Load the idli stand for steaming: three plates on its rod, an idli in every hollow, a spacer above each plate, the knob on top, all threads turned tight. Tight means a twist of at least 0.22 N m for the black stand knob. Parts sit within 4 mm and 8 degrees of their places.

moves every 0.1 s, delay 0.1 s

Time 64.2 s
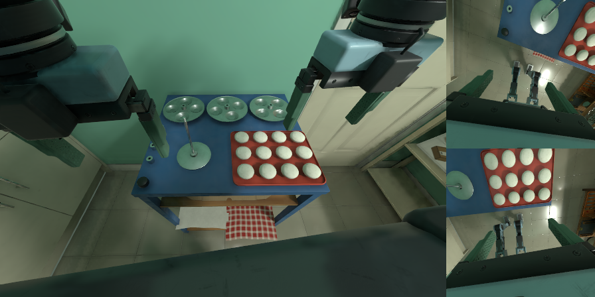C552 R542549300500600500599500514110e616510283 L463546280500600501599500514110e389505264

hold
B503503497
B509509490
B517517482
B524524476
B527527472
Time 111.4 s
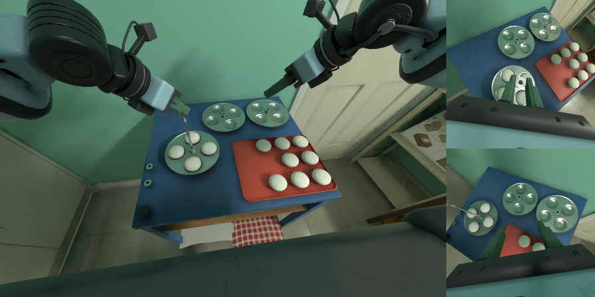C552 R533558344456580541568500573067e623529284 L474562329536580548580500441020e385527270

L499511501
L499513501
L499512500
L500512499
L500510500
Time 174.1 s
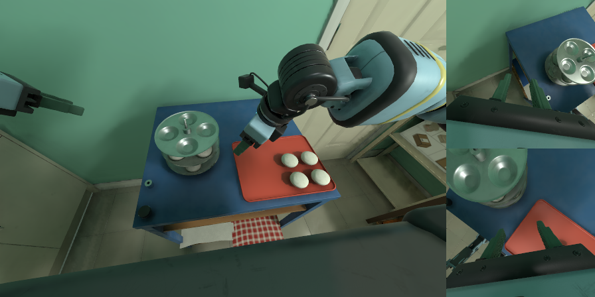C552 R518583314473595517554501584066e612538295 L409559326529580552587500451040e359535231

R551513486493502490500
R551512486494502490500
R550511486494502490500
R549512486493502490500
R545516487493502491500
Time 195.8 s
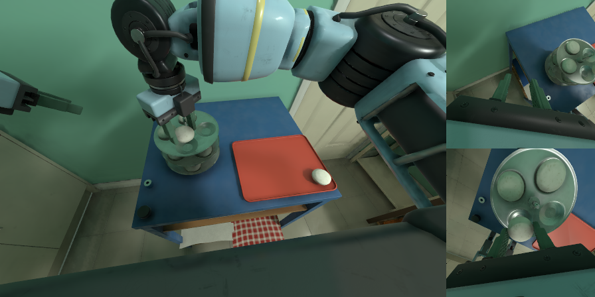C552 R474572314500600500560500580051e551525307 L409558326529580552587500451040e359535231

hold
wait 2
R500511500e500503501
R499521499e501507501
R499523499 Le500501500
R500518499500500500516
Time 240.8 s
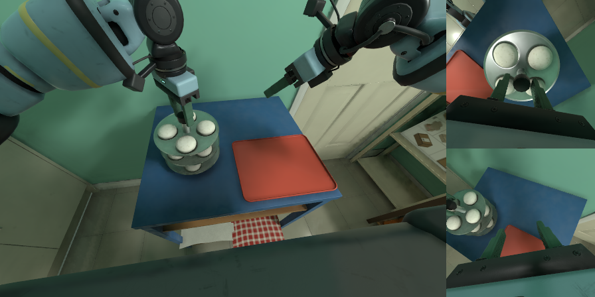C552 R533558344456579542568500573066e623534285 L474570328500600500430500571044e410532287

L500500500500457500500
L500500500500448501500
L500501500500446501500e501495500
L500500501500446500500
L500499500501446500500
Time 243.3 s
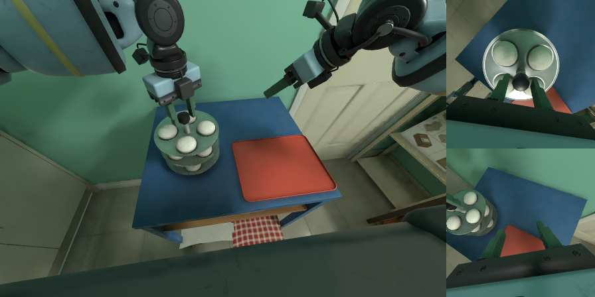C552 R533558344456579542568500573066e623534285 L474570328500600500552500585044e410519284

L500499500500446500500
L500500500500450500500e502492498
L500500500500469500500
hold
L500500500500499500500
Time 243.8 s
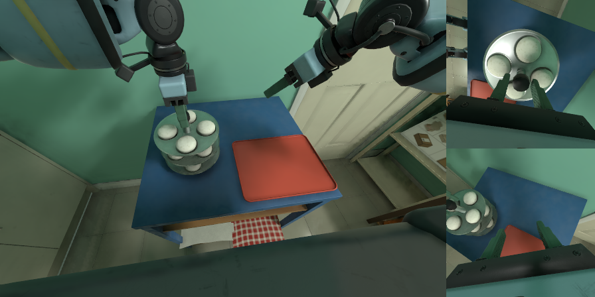C552 R533558344456579542568500573066e623534285 L474570328500600500476500597044e411515283

L499500500500500500460
L500500500500500500460
L500500500500500500464
hold
L500500499500504501500
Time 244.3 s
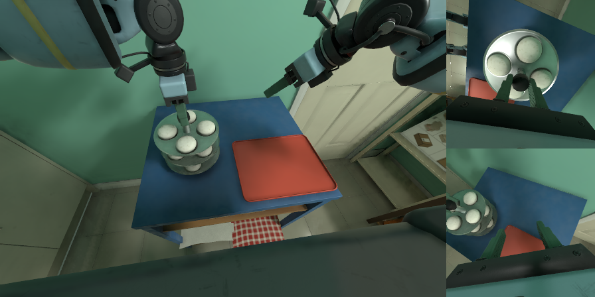C552 R533558344456579542568500573066e623534285 L474570328500600500476500597032e411515282

L500500499500523500500
L500500499500543500500
L500500499500552500500e498508502
L500500499500555500500
L501500500500555500500e500506502
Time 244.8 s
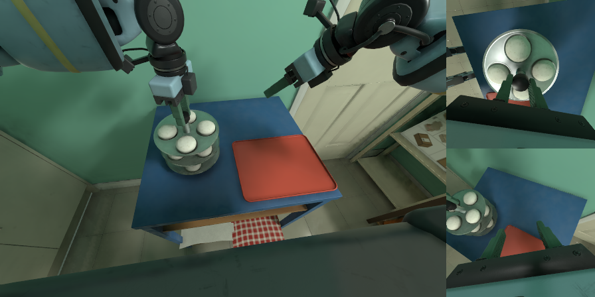C552 R533558344456579542568500573066e623534285 L473570328500600500539500592032e410519283

L501500500500554500500
L501500500500554500500
L501500500499554500500e499506501
L501500500499554500500
L501500500499554500500
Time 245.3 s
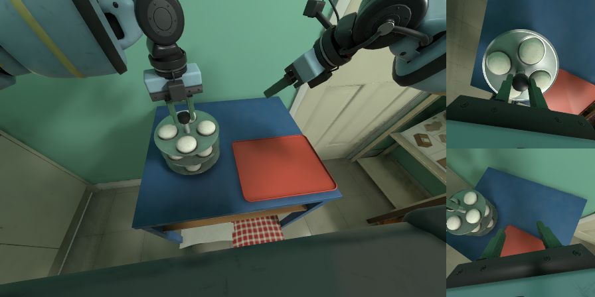C552 R533558344456579542568500573066e623534285 L473570328500600500599500514032e410523285

L501500500500554500500e499507501
L501501500500554500500
L501501500499554500500e499504500
L501501500499554500500
L501501499499554500500
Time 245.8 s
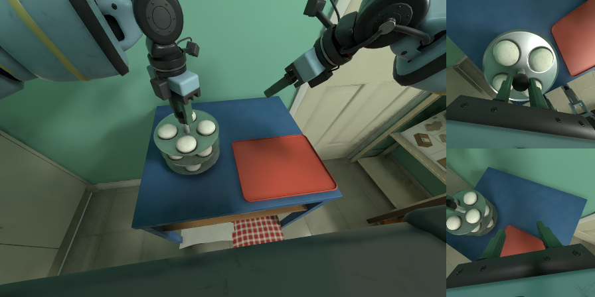C552 R533558344456579542569500573066e623534285 L473570328500600501563501423032e410526285

L501501499499554499500e500504501
L502501499499554499500
L502501499499554500500
L502501499499555500500
L501501499499554500500e501504501
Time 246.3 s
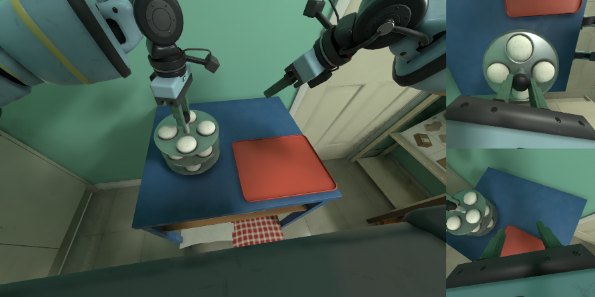C552 R533558344456580542568500573066e623534285 L473570328500600501467501406032e410529286

L501501499499555500500
L501501499499554500500
L501501499499554500500e501503501
L501501499499554500500
L501501498499554501500
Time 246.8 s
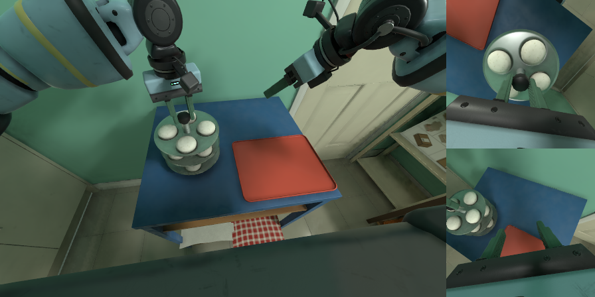C552 R533558344456580542568500573066e623534285 L473570328501600501402501480032e410531286

L501501498499554501500
L501501499499555501500e502503501
L501501499499551501500
L501501499500532501500
hold
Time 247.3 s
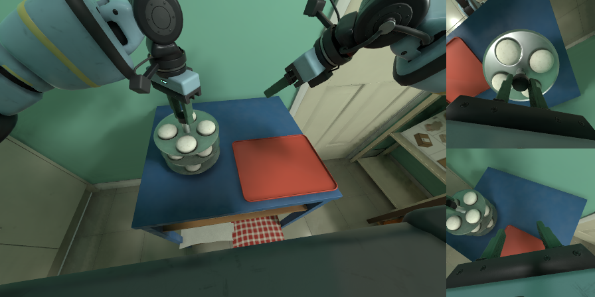C552 R533558344456580542568500573066e623534285 L473570328500600500428500569032e410532287

hold
L501501499500500500500
hold
hold
L501501499500499500512
hold
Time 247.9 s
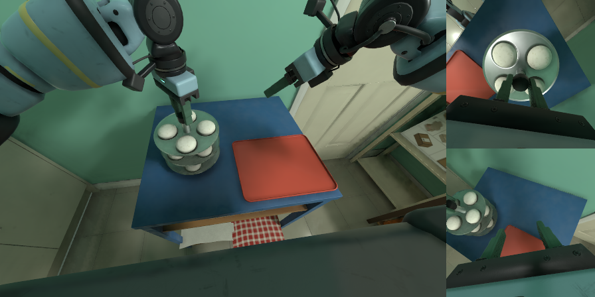C552 R533558344456580542568500573066e623534285 L474570328500600500431500572041e410532287

hold
hold
L499500500500496500500
L499500500500477500500e499494499
L500500500500457500500
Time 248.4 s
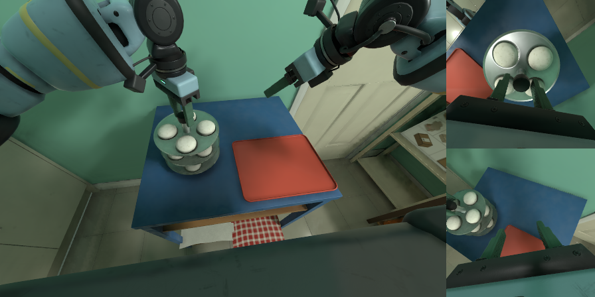C552 R533558344456579542568500573066e623534285 L473570328500600500421500561044e410532286

L500499500500448501500
L500500500500446501500
L500500500500446500500e499495499
L500500500500446500500
L500500500500446500500
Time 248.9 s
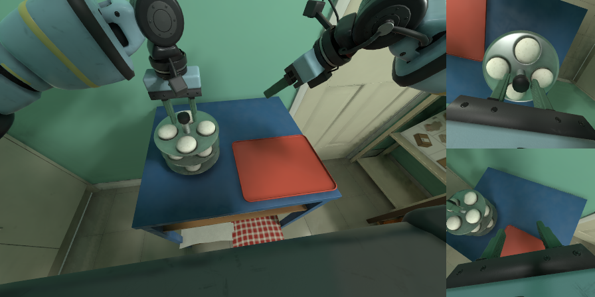C552 R533558344456579542568500573066e623534285 L473570328500600500406500465044e410531286

L500501500500446500500e499497500
L500500500500447500500
L500499500500446501500
L500499500500446501500e501494499
L500500500500446500500
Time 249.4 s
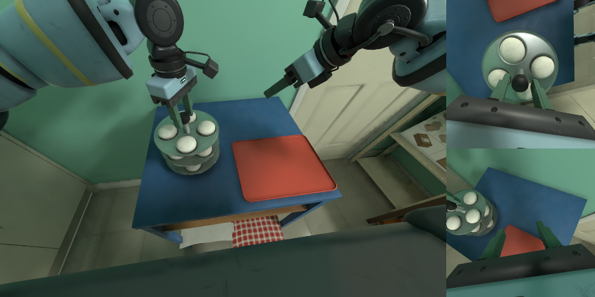C552 R533558344456579542568500573066e623534285 L474570328500600500482500402044e410528286

L500500500500447500500e500494499
L500500500500447500500
L500500500501446500500
L500501500500446500500e500495499
L500499500500446500500
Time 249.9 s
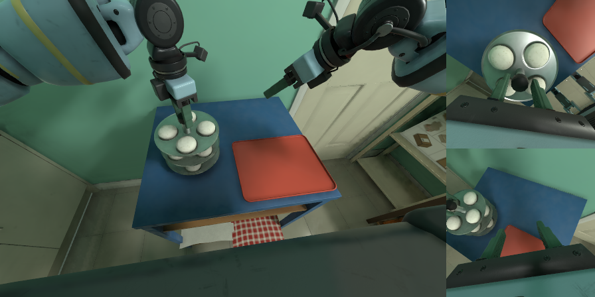C552 R533559344456580542568500573066e623534285 L474571328500600500575500434044e410526285

L500499500500446500500e502491499
L500500500500446500500
L500500500500446500500
L500500500500447500500e501494499
L500500500500447500500
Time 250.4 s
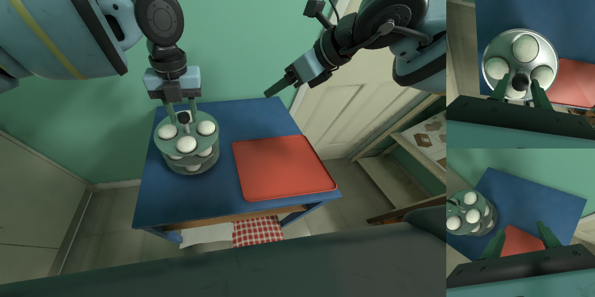C552 R533558344456579542568500573066e623534285 L474570328500600500595500530044e410522284

L500500500500446500500
L500500500500446500500e501492498
L500500500500446500500
L500499500500446500500
L500500500500446500500e502491498
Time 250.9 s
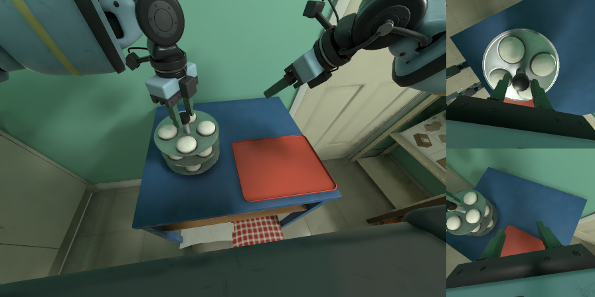C552 R533558344456579542568500573066e623534285 L473570328500600500524500597044e410519284

L500500500500450500500
L500500500500469500500
L500500500500489500500
hold
L500500500500500500460
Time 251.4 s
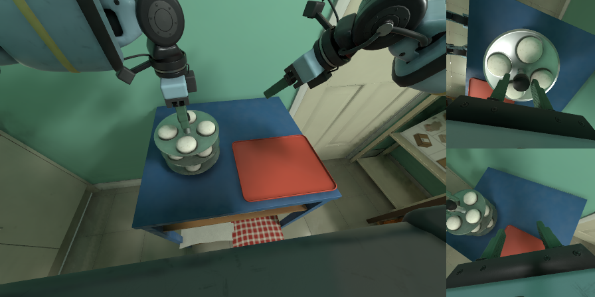C552 R533558344456579542568500573066e623534285 L474570328500600500475500597044e411517283

L500500500500501500460
L500500500500501500463
L500500499
L500500499500503500500
L500500499500521500500
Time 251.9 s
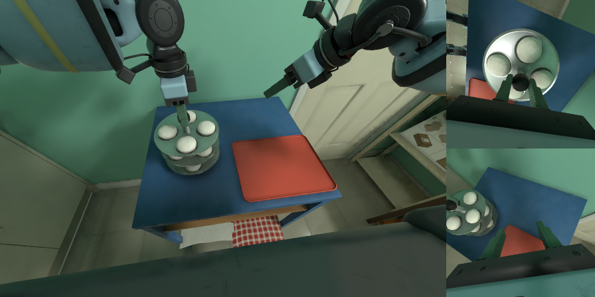C552 R533558344456580542568500573066e623534285 L474570328500600500477500597033e411517283

L500500499500540500500e500503501
L500500499500548500500
L500500499500549500500
L500500500500549500500
L500500500500549500500e499505501
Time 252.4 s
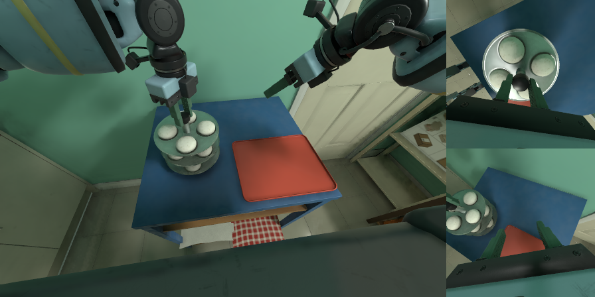C552 R533558344456579542568500573066e623534285 L474570328500600500559500581033e410520284

L500500500500549500500
L500500500500550500500
L500500500500550500500
L501500500500549500500e500504501
L501500500500549500500
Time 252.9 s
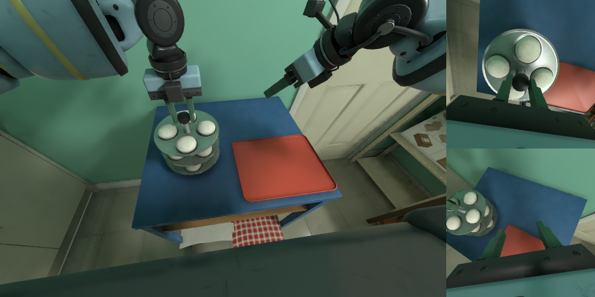C552 R533558344456579542568500573066e623534285 L473570328500600501600500500033e410523285

L501501500499549500500
L501501500499550500500e500505501
L501501500499548499500
L501503500499537499500
L501505500499525500500
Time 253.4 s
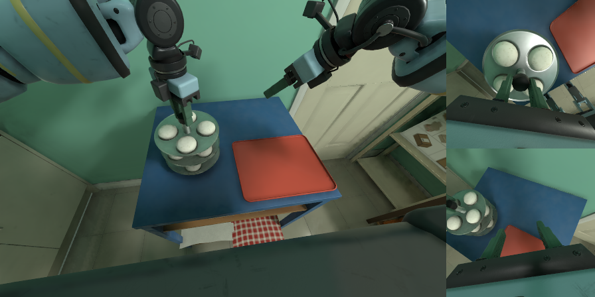C552 R533558344456579542568500573066e623534285 L473571328500600501565501424033e410526285

L502507500499520500500
L502508500499522499500
L502509499499534499500e500505501
L502509499499543500500e499503500
L502509499499531500500e500505501
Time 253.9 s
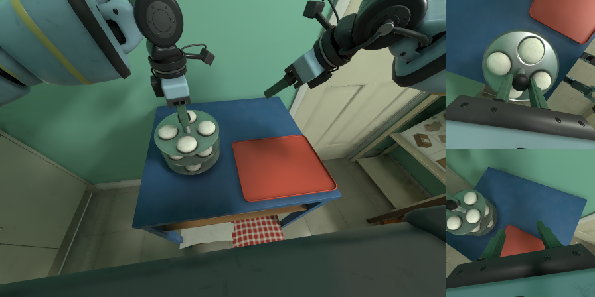C552 R533558344456580542569500573066e623534285 L473570328500600501516501401033e410527286

hold
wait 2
L501505499
L501501499499501500527
hold
hold
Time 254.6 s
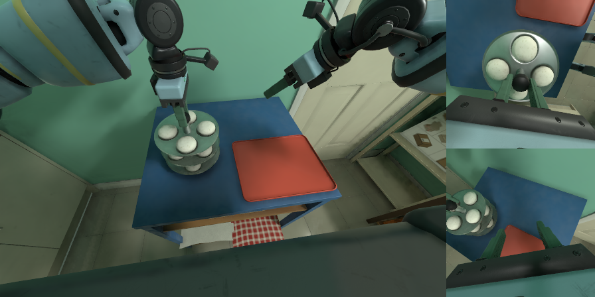C552 R533559344456580542568500573066e623534285 L473571328500600500506500400043e410528286

hold
L500498500
L500488500
L498476500
L486472498
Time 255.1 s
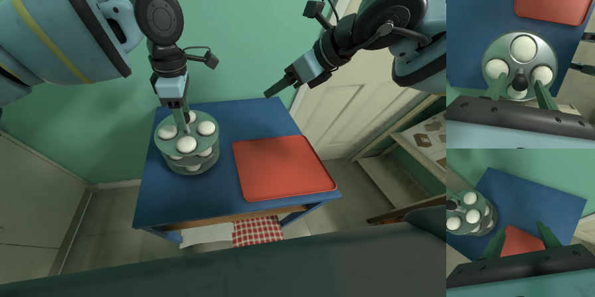C552 R533558344456579542568500573066e623534285 L473567328500600500505500400060e410525285

L472475496
L460485495
L453494494e465498481
L451499493
L451499492
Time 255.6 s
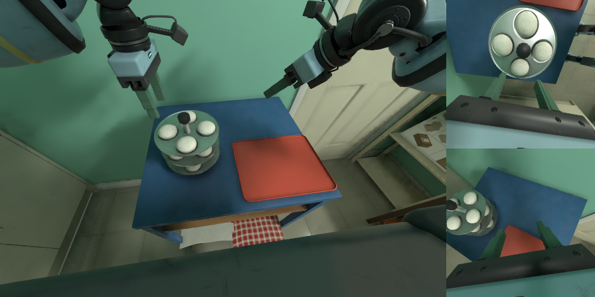C552 R533558344456580542568500573066e623534285 L454558325500600500505500400060e394523276

L454499493
L458499494
L469500495
L480500497
L491500499e495496494
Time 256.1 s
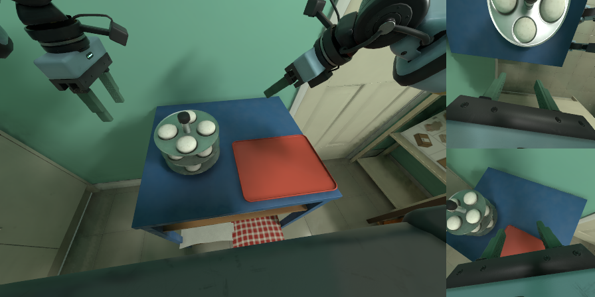C552 R533558344456579542568500573066e623534285 L433558322501600500505500400060e382526267

L497500500e499496498
hold
hold
hold
hold
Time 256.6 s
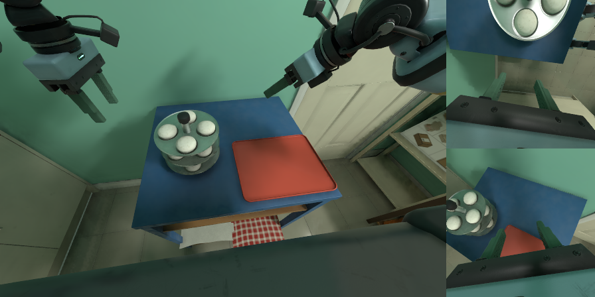C552 R533558344456579542568500573066e623534285 L431558322500600500505500400060e382525267

hold
hold
hold
hold
hold
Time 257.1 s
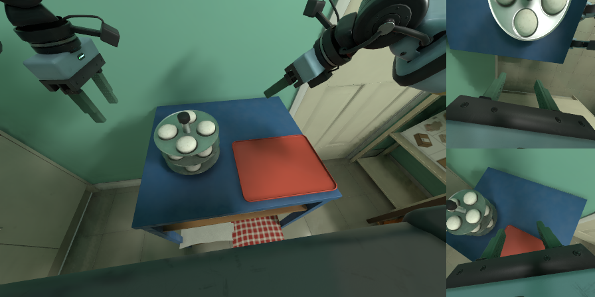C552 R533558344456579542568500573066e623534285 L431558322500600500505500400060e382525267

done
